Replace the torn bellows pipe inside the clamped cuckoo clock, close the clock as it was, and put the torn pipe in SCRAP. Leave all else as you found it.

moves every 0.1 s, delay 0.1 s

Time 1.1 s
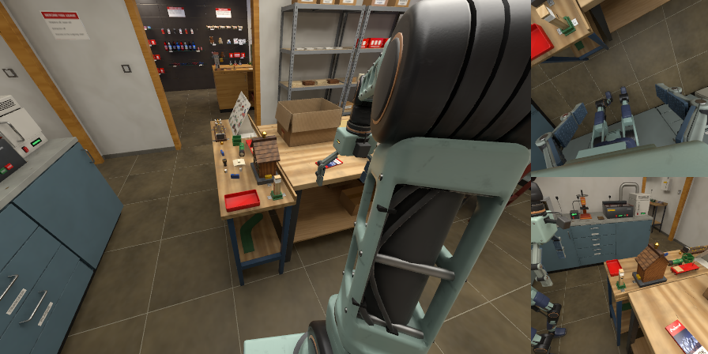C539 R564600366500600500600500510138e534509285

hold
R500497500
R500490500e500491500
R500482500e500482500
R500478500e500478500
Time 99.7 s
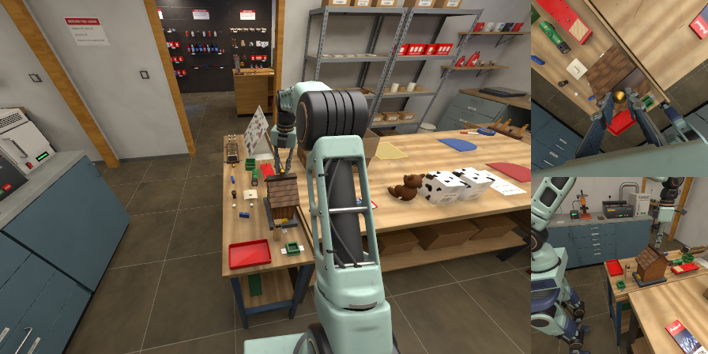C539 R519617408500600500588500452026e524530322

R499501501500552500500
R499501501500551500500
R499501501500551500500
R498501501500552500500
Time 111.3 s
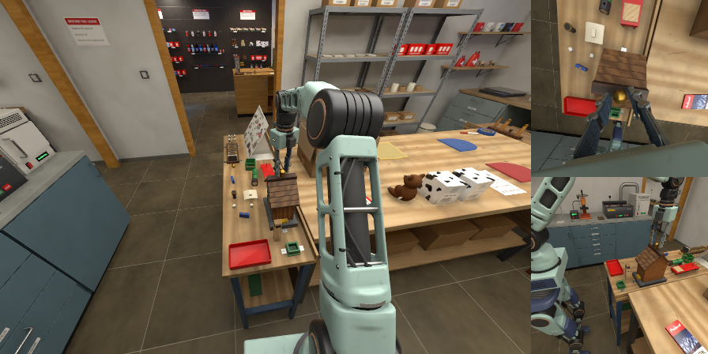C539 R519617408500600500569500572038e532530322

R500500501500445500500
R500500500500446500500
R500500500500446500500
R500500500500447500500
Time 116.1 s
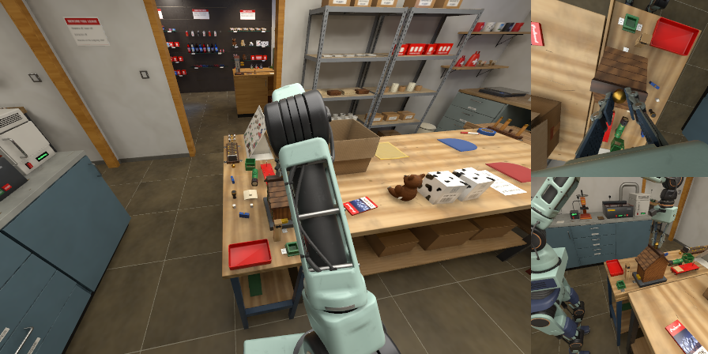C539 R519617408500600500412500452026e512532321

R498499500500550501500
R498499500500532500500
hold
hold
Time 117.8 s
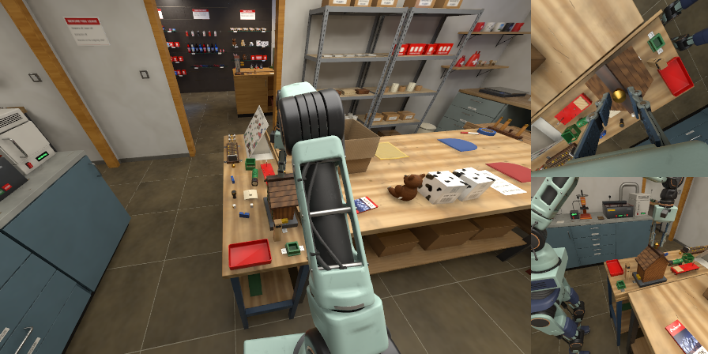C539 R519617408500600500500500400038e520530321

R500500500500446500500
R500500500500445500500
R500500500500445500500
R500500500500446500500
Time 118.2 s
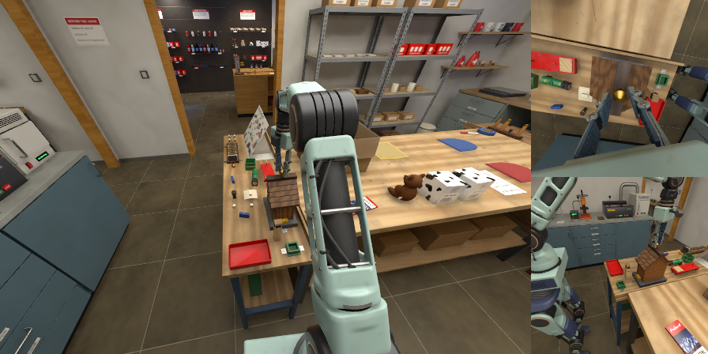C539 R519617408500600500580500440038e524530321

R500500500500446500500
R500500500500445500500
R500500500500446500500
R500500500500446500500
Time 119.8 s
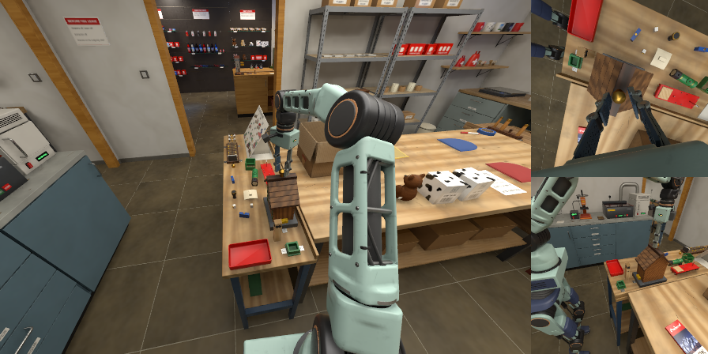C539 R519617408500600500416500554038e542533324

R500500500500446500500
R500500500500450500500
R500500500500468500500
hold
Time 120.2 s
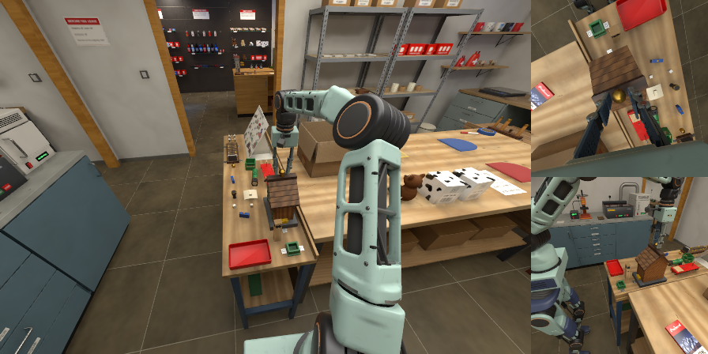C539 R519617408500600500402500478038e546535325

hold
hold
R500500500500502500462
R500500500500506500500
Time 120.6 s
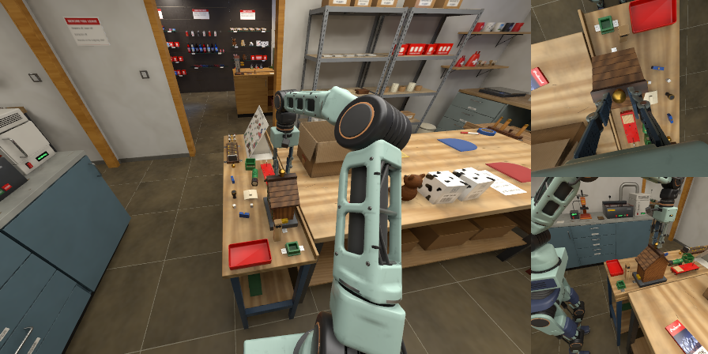C539 R519617408500600500403500478038e546535325

R500500500500517500500
R500500500500528500500
R499500500500540500500
R499500500500550500500
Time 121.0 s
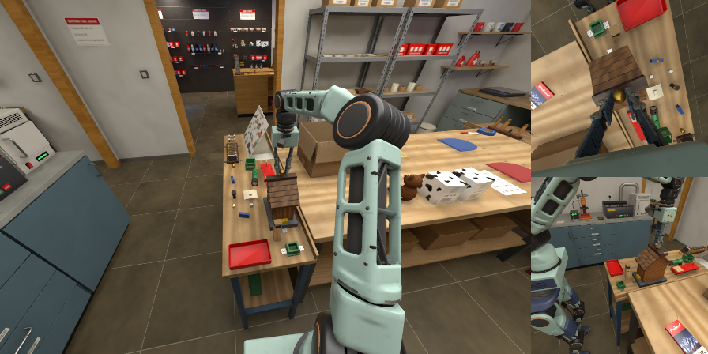C539 R519617408500600500401500510026e544534325

R499500500500554500500
R499500500500555500500
R499500500500554500500
R499500500500554500500
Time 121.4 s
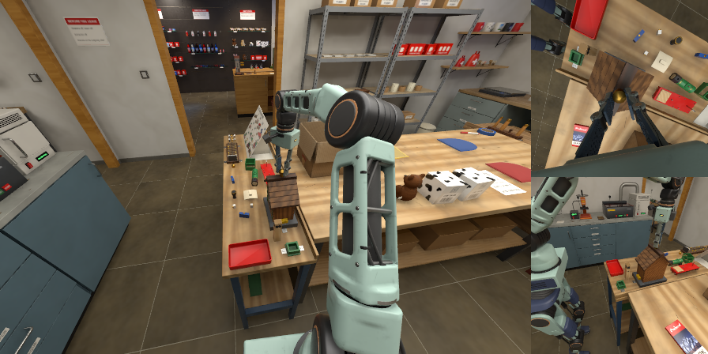C539 R519617408500600500439500579026e539532323

R498500500500554500500
R498500500500554500500
R498500500500554500500
R498500501500554500500
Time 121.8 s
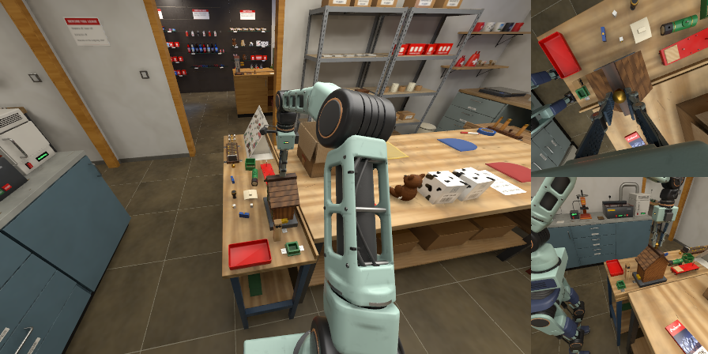C539 R519617408500600500527500596026e534530322

R498500501500555500500e492499499
R498500501500555500500
R498500501500555500500
R498499501500554500500
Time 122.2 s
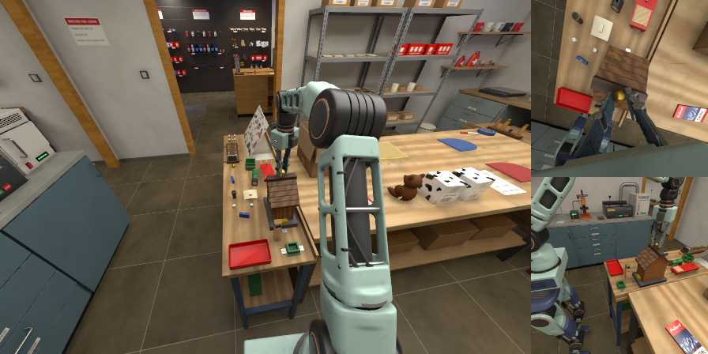C539 R519617408500600500590500544026e530530322

R498499501500554500500
R498499501500555500500
R499499501500554500500
R499499501500554500500
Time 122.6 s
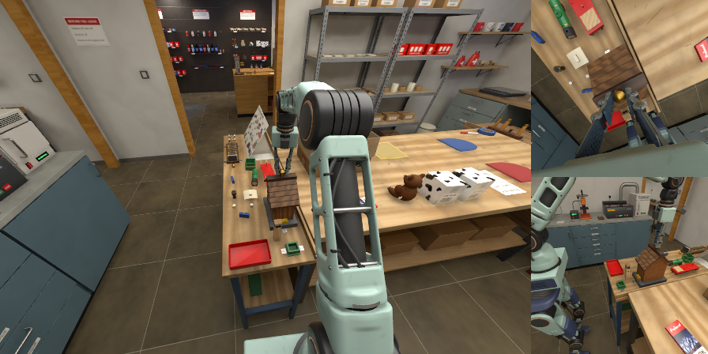C539 R519617408500600500597500474026e525530321

R499499501500554500500
R499499501500554500500
R499499501500555500500
R499499501500555500500
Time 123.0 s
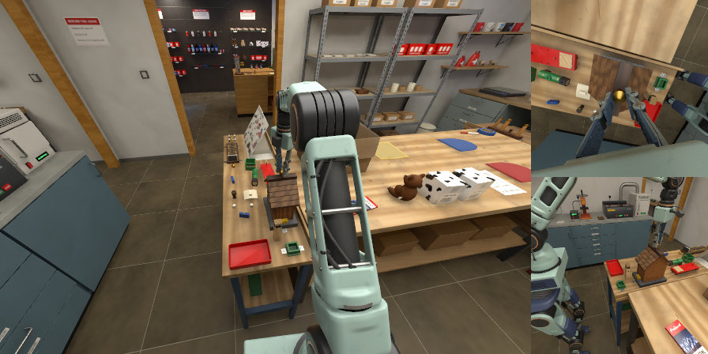C539 R519617408500600500547500412026e521530321

R499499501500555500500
R499499501500554500500
R499499500500554500500
R499499500500555500500
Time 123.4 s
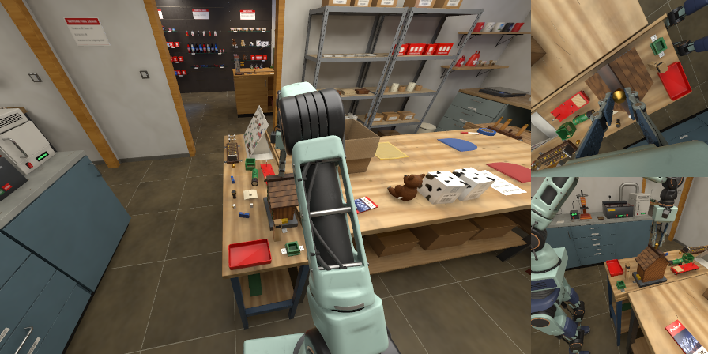C539 R519617408500600500466500406026e516531321

R499499500500554500500
R499499500500554500500
R498499500500554500500
R499499499499551500500
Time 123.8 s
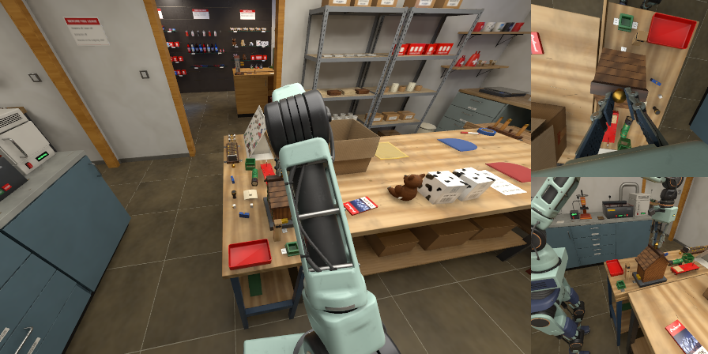C539 R519617408500600501405501470026e511532321

R499499498499533501500
hold
R498499499500503500500
hold
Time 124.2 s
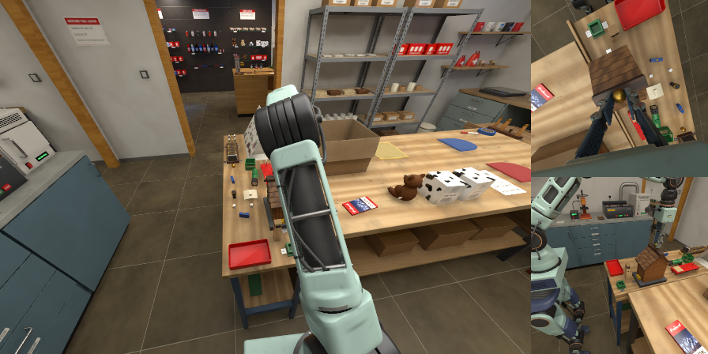C539 R519617408500600500400500498026e509533321

hold
R498499499500500500518
R498498499
hold
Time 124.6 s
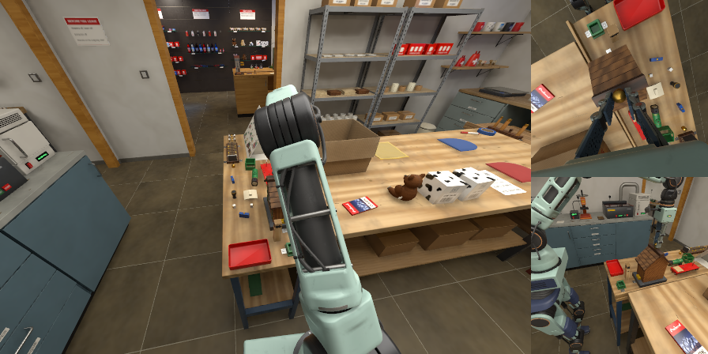C539 R519617408500600500400500499039e509533321

R501498500
R501491500
R501481500500498500500
R500476499500490500500
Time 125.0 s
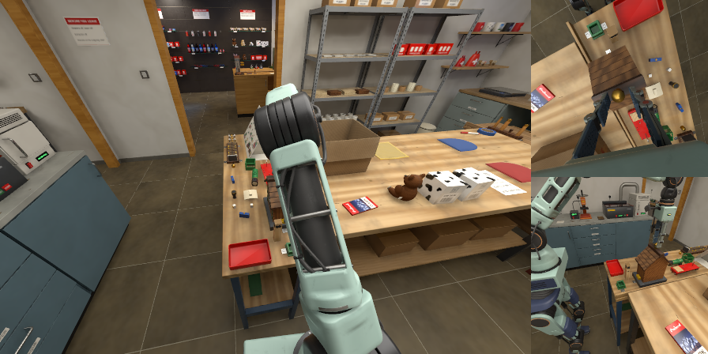C539 R519613408500600500400500498044e510532320

R500476497500479500500
R499481493500470500500
R499486488500463500500
R498494482500461500500
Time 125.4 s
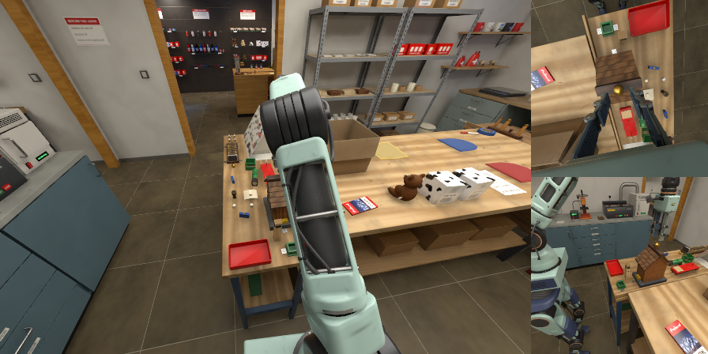C539 R518604405500600500410500456044e513528317

R497502478500461500500
R497507474500461500500
R497510472500461500500
R497511472500461500500
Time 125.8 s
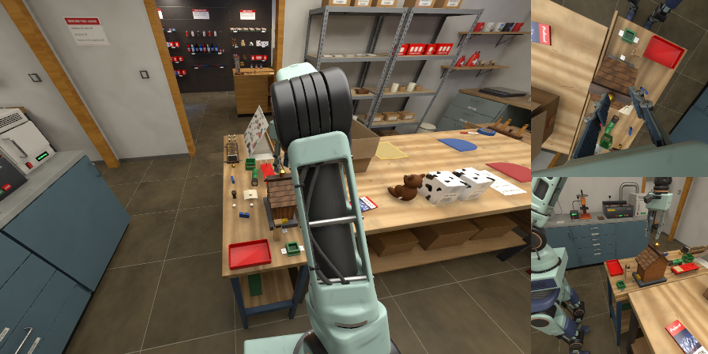C539 R517606395500600501444500417044e516520307

R497512473500460499500
R497513475499461499500
R497515477499461500500
R497516479500461500500
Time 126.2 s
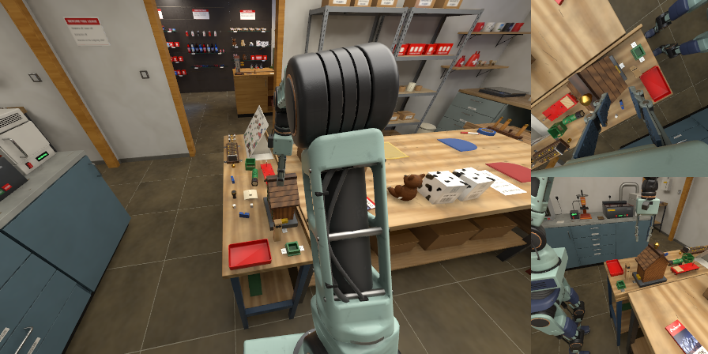C539 R516611384500600500501500400044e519515299

R497517480500461500500
R498518482499461500500
R498520485499461500500
R499522487500461500500
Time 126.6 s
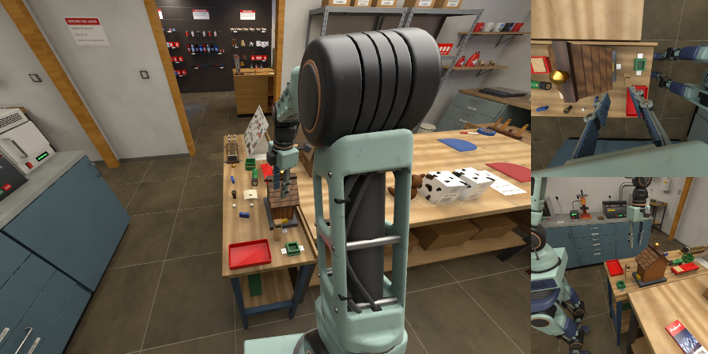C539 R515620375500600500563500422044e522513295

R499523488500461500500
R499524490500461500500
R499525493500461500500
R499526495500462500500
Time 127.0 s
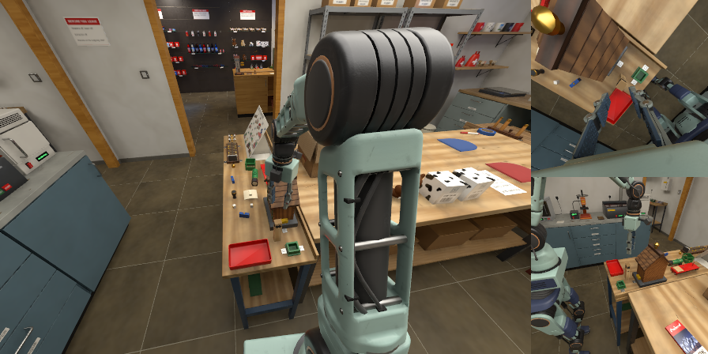C539 R514630371500600500593500464044e524513296

R499526496500463500500
R500521498500470500500
R501515499500479500500
R500507500500490500500
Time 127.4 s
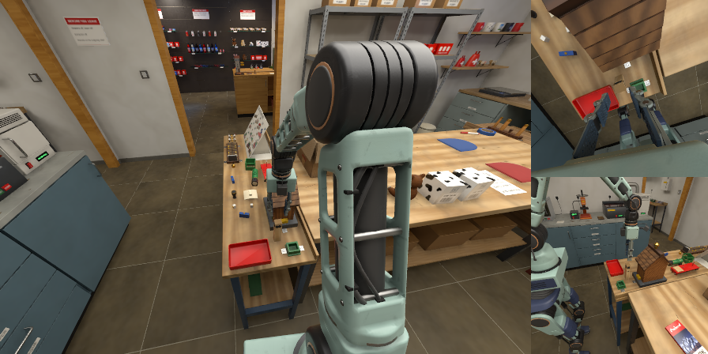C539 R514640369500600500599500513044e525515301

R499502499500497500500
R499500500
hold
hold
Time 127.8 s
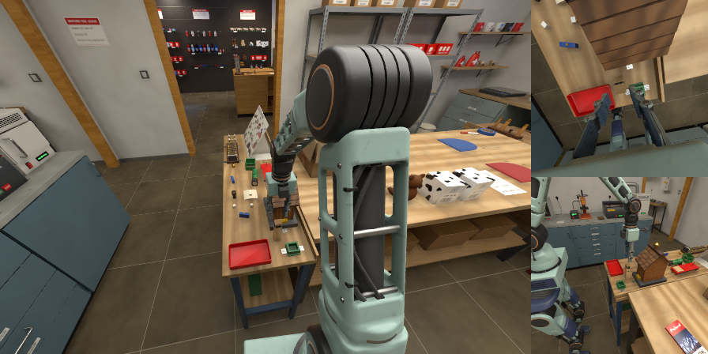C539 R514641369500600500598500518044e525515301

R500507500500501500500
R499515499500502500500
R499520499
R499521500
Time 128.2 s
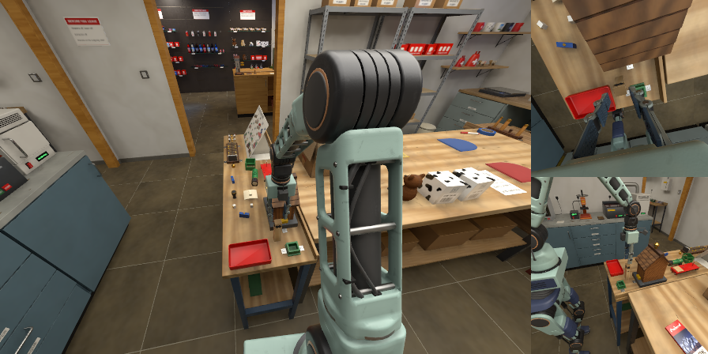C539 R514648369500600500599500517044e524517304

R500518500
R500512500
R500506500
hold
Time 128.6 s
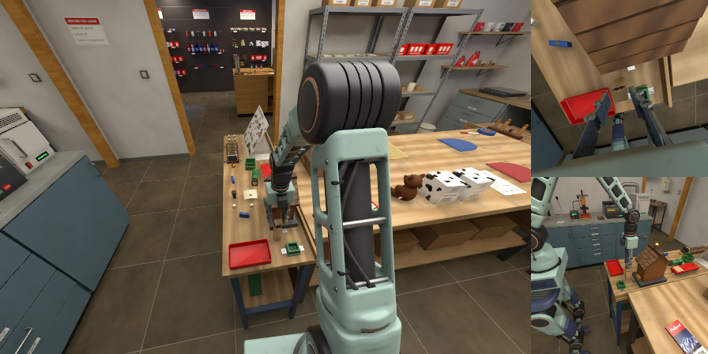C539 R513652369500600500599500517044e524519308

hold
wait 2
R500500500500500500483
hold
hold
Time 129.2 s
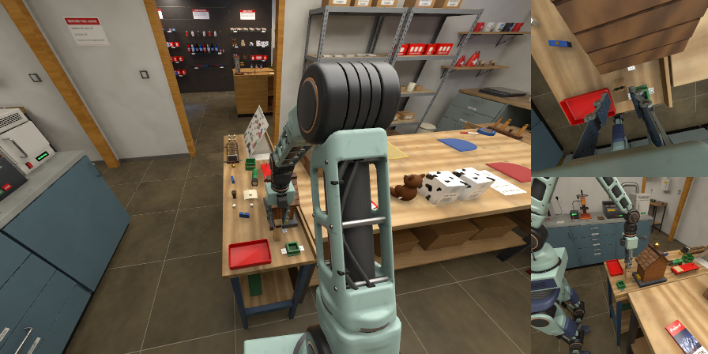C539 R513652369500600500599500517035e524519308

hold
R500500500500500500496
hold
R500495500
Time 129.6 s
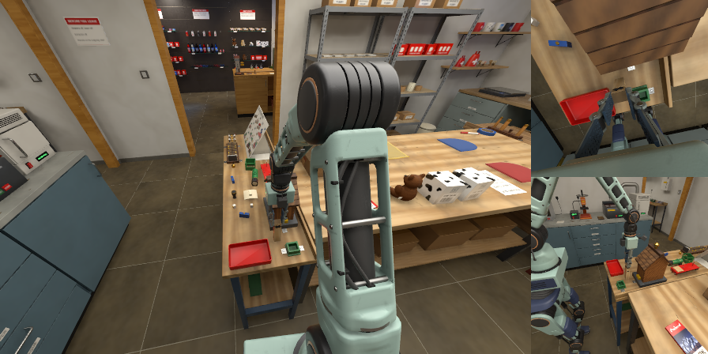C539 R513652369500600500599500517029e524519308

R500486500
R500479499498495499500
R499476499495486499500
R495477497493477498500
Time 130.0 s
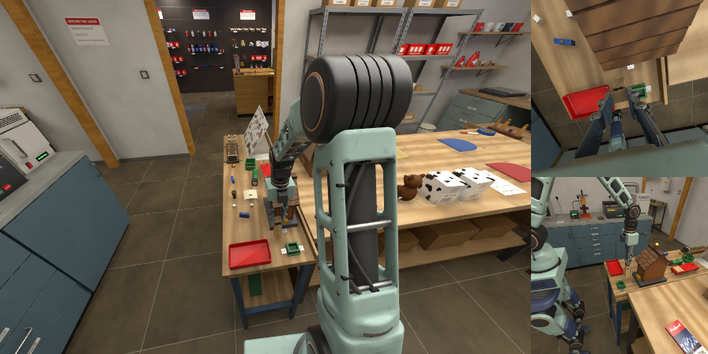C539 R513644369501600497596500526029e525517305

R491481493491470496500
R485489489490467494500
R479497486491466493500
R475502484492466492500
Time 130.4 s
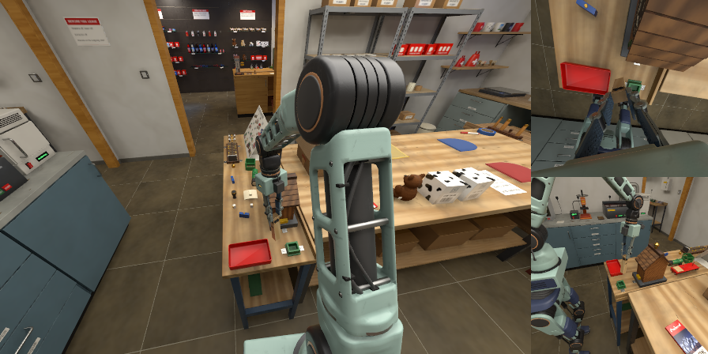C539 R507639364513598486573500569029e521518306

R474504482493466491500
R473505482495466490500
R473506482496466489500
R473505483497466489500
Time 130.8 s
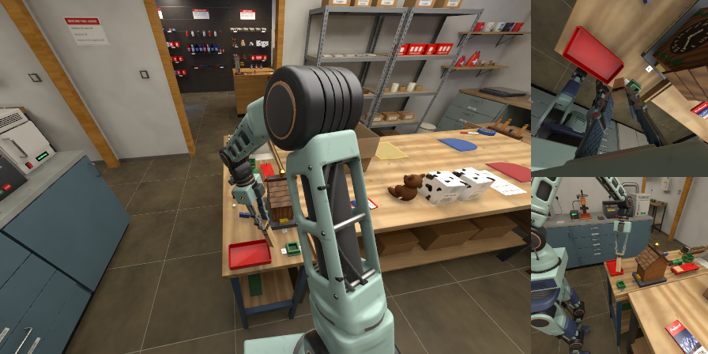C539 R494641355537592492521499598029e511521307

R473505483498467489500
R478504486500473491500
R483503490500480494500
R491502494500488497500
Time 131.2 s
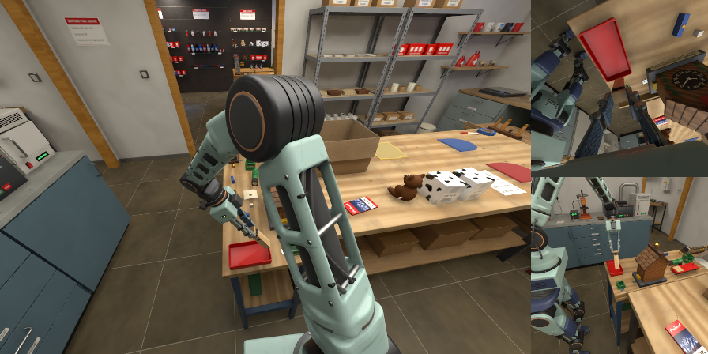C539 R485643350548587507486500599029e502522304

hold
R499500499
hold
R500500500500500500500
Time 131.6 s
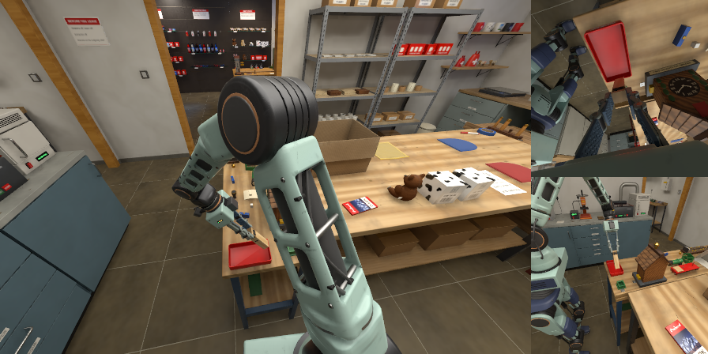C539 R484643350549587509482500598029e501522303

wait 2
R497509499
R495519498
R496524498
R498523499
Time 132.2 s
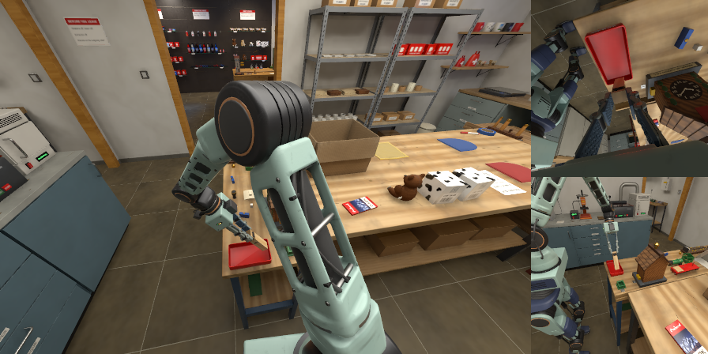C539 R483648349549587509482500598029e498525306

R496519499
R492515499
R486514498
R483517497
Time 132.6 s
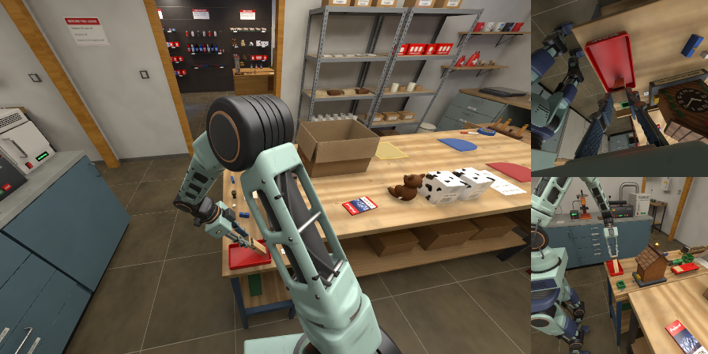C539 R480656349549587509482500598029e493530309

R484519497
R486520497
R488521498
R489522499
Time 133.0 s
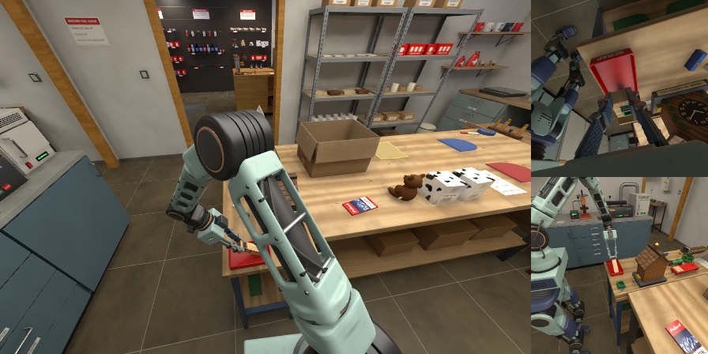C539 R473665347549587509482500598029e487537312

R491522499
R493521499
R495518499
R496515499
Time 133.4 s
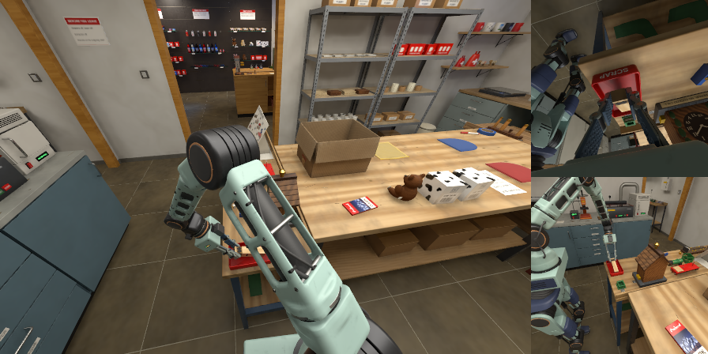C539 R470675347549587509482500598029e482544315

R497512499
R498511500
R499507500
hold
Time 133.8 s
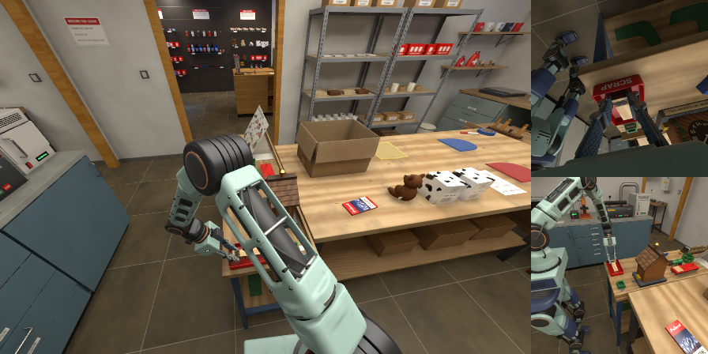C539 R469679346549587509482500598029e480547316

hold
hold
hold
R500499500500500499517
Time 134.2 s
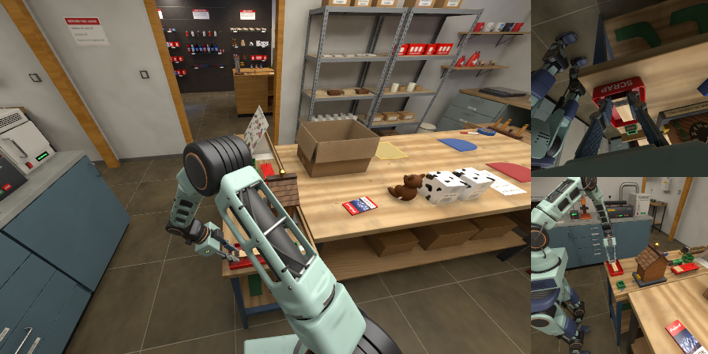C539 R469679346549587509482500598029e480547316

hold
hold
R499499500
R495492499
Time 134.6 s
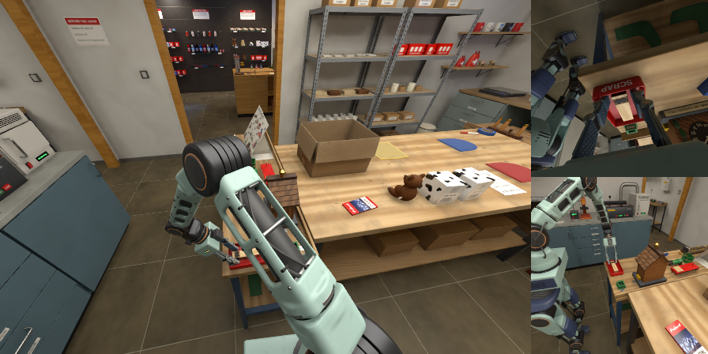C539 R468679346549587509482500598046e480547316

R490483498
R487472497
R487464497
R492458498
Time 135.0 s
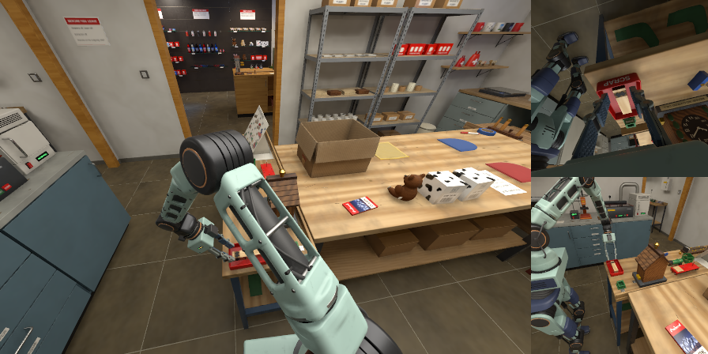C539 R464667345549587509482500598046e482541312

R497456499
R499464500
R500475500
R501488500
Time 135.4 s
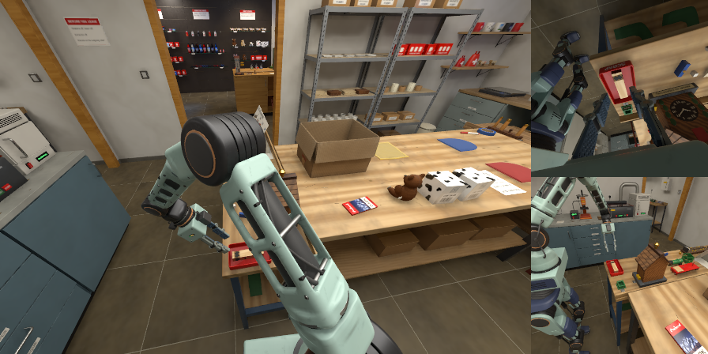C539 R462652345549587509482500598046e487533307

R500497500500501500500
R500500500
hold
hold
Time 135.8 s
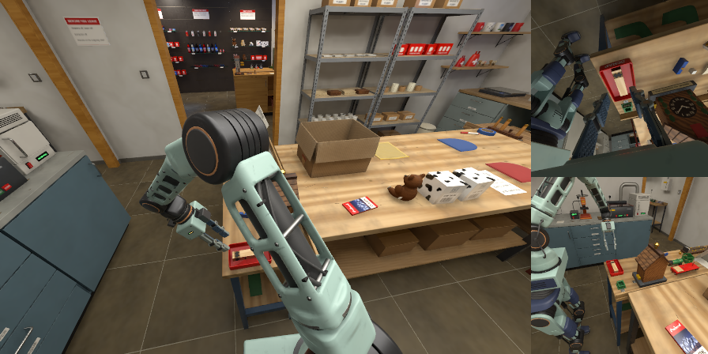C539 R463651345549587509483500598046e487532307

hold
hold
hold
hold
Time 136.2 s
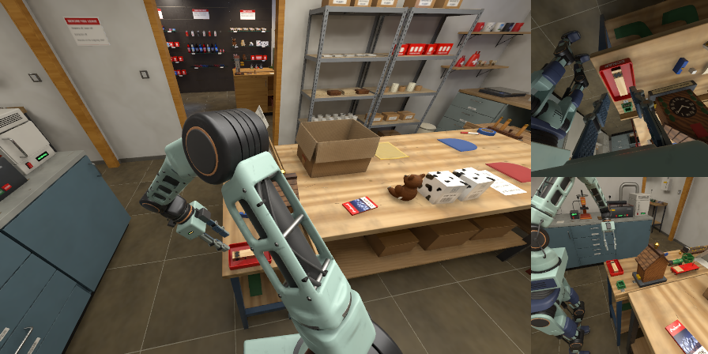C539 R463651345549587509483500598046e487533307

hold
hold
hold
hold
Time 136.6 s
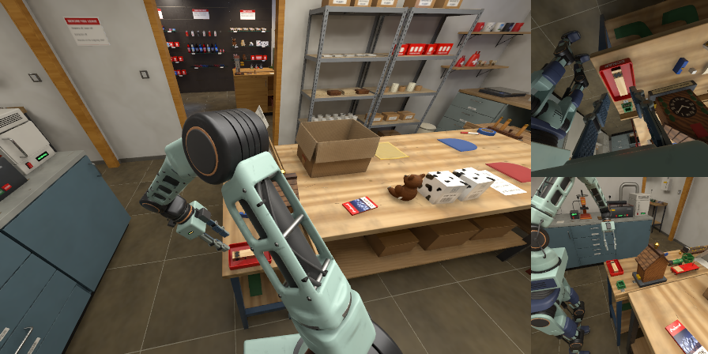C539 R463651345549587509483500598046e487533307

done
